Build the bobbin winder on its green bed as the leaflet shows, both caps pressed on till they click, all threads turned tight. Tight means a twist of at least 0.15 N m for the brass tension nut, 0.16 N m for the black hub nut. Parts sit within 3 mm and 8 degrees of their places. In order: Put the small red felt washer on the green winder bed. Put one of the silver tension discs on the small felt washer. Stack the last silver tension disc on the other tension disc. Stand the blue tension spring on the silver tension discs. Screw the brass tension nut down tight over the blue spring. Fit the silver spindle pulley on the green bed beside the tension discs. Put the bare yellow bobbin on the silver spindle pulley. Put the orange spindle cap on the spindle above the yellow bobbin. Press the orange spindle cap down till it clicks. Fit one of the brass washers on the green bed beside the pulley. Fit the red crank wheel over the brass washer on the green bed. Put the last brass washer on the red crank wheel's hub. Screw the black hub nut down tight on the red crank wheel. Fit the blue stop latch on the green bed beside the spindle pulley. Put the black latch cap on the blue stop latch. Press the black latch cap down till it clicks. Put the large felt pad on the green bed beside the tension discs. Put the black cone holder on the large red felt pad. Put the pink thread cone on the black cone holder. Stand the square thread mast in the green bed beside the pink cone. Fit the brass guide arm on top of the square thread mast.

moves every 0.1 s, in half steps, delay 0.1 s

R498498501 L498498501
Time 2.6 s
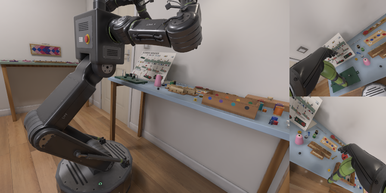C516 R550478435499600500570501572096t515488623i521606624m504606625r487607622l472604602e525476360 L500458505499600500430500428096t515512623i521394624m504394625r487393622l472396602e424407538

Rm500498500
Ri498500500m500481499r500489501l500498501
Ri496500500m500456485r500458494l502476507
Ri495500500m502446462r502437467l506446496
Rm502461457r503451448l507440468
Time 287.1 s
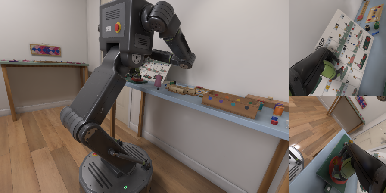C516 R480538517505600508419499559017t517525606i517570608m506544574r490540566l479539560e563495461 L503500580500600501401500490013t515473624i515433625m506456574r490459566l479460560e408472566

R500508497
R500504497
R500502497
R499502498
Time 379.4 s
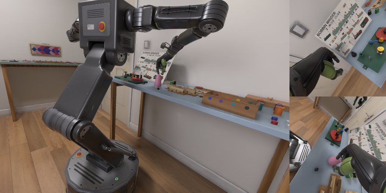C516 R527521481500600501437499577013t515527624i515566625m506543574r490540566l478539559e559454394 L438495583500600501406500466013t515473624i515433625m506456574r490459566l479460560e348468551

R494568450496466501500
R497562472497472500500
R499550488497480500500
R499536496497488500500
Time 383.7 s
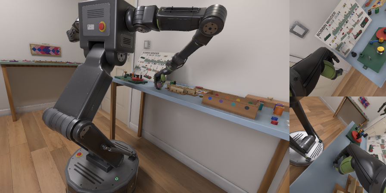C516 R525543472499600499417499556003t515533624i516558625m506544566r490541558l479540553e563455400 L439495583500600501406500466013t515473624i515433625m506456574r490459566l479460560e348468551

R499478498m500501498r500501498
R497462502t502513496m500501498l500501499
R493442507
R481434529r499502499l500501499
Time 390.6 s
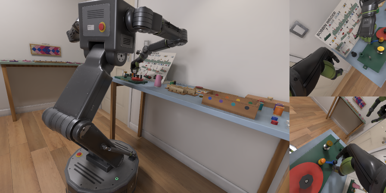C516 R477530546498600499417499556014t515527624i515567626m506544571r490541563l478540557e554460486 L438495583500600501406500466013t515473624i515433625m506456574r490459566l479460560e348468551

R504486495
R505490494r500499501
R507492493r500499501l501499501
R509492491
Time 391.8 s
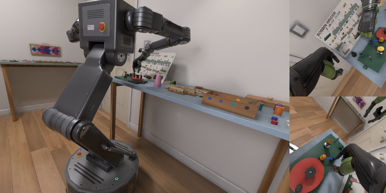C516 R482527543499600498417500556013t515527624i515567626m506543574r490540566l479539560e557458482 L438495583500600501406500466013t515473624i515433625m506456574r490459566l479460560e348468551

R500508497
R500510497
R502512496
R502514496
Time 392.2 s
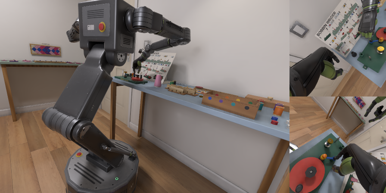C516 R482528543498600499417499556012t515527624i516565625m506543574r490540566l479539560e557459482 L438495583500600501406500466013t515473624i515433625m506456574r490459566l479460560e348468551

R504516495i499501501
R504520495i499502501
R505522494i499503501
R502498499500500500500i499504501
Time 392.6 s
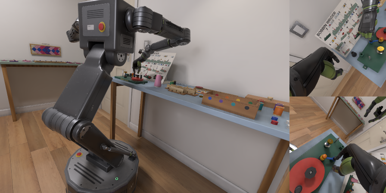C516 R482529543497600500417498556011t515527624i515564625m506543574r490540566l479539560e557460482 L438495583500600501406500466013t515473624i515433625m506456574r490459566l479460560e348468551

Ri499505501
hold
Ri500501500
Ri500500501
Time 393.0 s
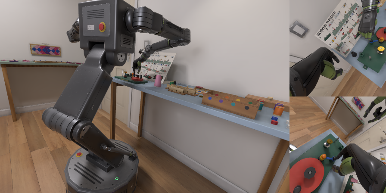C516 R482528544497600500417498556013t515527624i515567625m506543574r490540566l479539560e557460481 L439495583500600500406500466013t515473624i515433625m506456574r490459566l479460560e348468551

hold
Rt500498500i500503500
R500490497t500486500i500517499
R500476497t500480500i501526498
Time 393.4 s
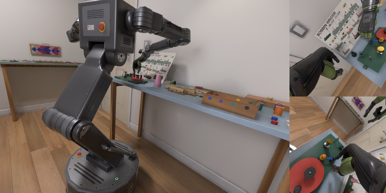C516 R482528543497600500417498556013t515527624i515567626m506543574r490540566l479539560e557460481 L438495583500600501406500466013t515473624i515433625m506456574r490459566l479460560e348468551

R521470488500506500500t500484500i500518499
R546478472500514500500i500505500
R573488457500522503500i500498501e542486425
R593496447498528504500e545488406
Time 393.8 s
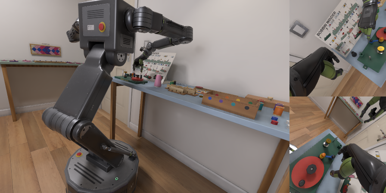C516 R486524541498600500420498560043t515508624i515589625m506543574r490540566l479539560e561457476 L438495583500600500406500466013t515473624i515433625m506456574r490459566l479460560e347468551

R606500445497534502500i500498500e541492393
R611504445497538502500i500499500e532500388
R613506448497538502500e523494389
R614508449495540504500
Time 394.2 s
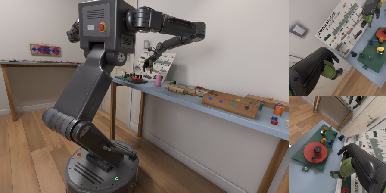C516 R509524530495600499438498578043t515507624i515586625m506543574r490540566l479539560e570456453 L438495583500600501406500466013t515473624i515433625m506456574r490459566l479460560e348468551

R618506454495542504500
R620508458497542502500
R619508460498542504500
R620508465498544504500
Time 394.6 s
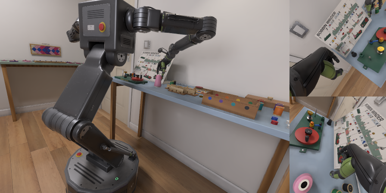C516 R535526521492600498465499594043t515507624i515587625m506543574r490540566l479539560e571455431 L438495583500600501406500466013t515473624i515433625m506456574r490459566l479460560e348468551

R621506469498544504500
R622506474498544504500e494492465
R623506475500542503500
R624506480500542503500
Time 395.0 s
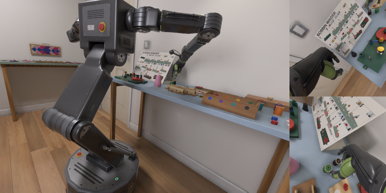C516 R561528515487599500498500600043t515507624i515587625m506543574r490540566l479539560e570455419 L439494583500600501406500466013t515473624i515433625m506456574r490459566l479460560e348468551

R623508482500540503500
R624506487500538503500
R616508490500536503500
R604512494500532500500
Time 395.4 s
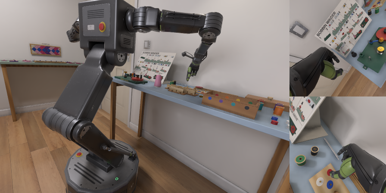C516 R589530512485599504528501596043t515507624i515587625m506543574r490540566l479539560e570456418 L439495583500600501406500466013t515473624i515433625m506456574r490459566l479460560e348468551

R586516497500526500500
R569520500500520500500
R546522502502514499500
R524524502502508499500e502508523
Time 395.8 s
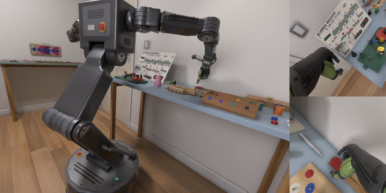C516 R609534512484598507547502588043t515507624i515587625m506543574r490540566l479539560e571459425 L439495583500600501406500466013t515473624i515433625m506456574r490459566l479460560e348468551

R510518500500504500500
R502508499
hold
R497498500
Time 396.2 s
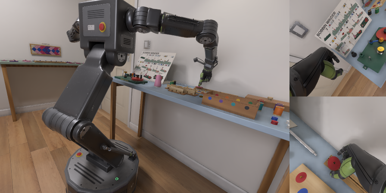C516 R613538512484598508551501586043t515507624i515587625m506543574r490540566l479539560e571460428 L439495583500600501406500466013t515473624i515433625m506456574r490459566l479460560e348468551

hold
hold
R497498500
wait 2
R496498501
hold
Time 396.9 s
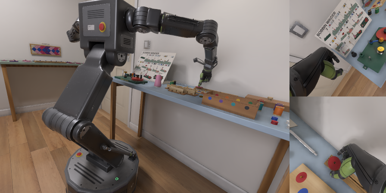C516 R612539512484598508551501586043t515507624i515587625m506543574r490540566l479539560e571460429 L439495583500600501406500466013t515473624i515433625m506456574r490459566l479460560e348468551

R496496501
R497496500
hold
R499498498
R499506498502500499500
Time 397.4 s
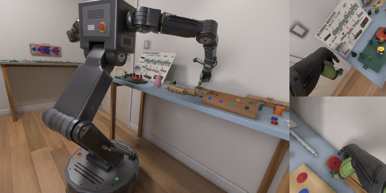C516 R612539512484598508551501586043t515507624i515587625m506543574r490540566l479539560e571460429 L439495583500600501406500466013t515473624i515433625m506456574r490459566l479460560e348468551

R502512499
R502514499
R499512498
R497506500
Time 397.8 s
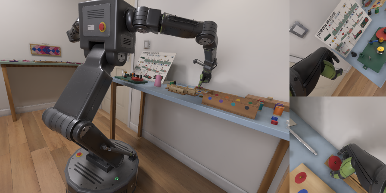C516 R612541512484598509551501586043t515507624i515587625m506543574r490540566l479539560e571462429 L439495583500600501406500466013t515473624i515433625m506456574r490459566l479460560e348468551

R497502500
hold
R499498498
hold
